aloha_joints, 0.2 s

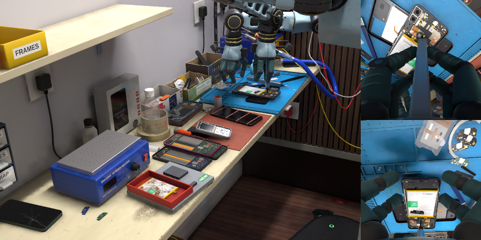R joints 48 -2 -53 62 35 -95 122, 512 0 50, 0 0 -100, 23 -97 0, 52, tips 19 -34 117, 19 34 117, -19 34 117, -19 -34 117. L joints 92 7 -117 96 -96 66 -130, 397 -15 78, 8 5 -100, -75 66 -2, 7, tips 19 13 131, 19 -10 131, -19 -5 130, -19 5 130. Torso joints 691. Base. Camera -528 1255 645, 66 -62 -42, -70 -71 -5
[1.613, 0.116, -2.048, 1.683, -1.670, 1.151, -2.269, 0.06, 0.019, 0.013, 0.131, 0.019, -0.010, 0.131, -0.019, -0.005, 0.130, -0.019, 0.005, 0.130, 0.835, -0.027, -0.920, 1.075, 0.612, -1.656, 2.135, 0.47, 0.019, -0.034, 0.117, 0.019, 0.034, 0.117, -0.019, 0.034, 0.117, -0.019, -0.034, 0.117, 0.691, 0.000, 0.000, 0.000]

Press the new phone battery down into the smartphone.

[1.609, 0.117, -2.051, 1.679, -1.673, 1.147, -2.273, 0.00, 0.018, -0.002, 0.124, 0.018, 0.016, 0.116, -0.019, 0.015, 0.117, -0.019, -0.015, 0.117, 0.828, -0.023, -0.948, 1.057, 0.627, -1.618, 2.141, 0.47, 0.019, -0.034, 0.117, 0.019, 0.034, 0.117, -0.019, 0.035, 0.117, -0.019, -0.035, 0.117, 0.690, 0.000, 0.000, 0.000]
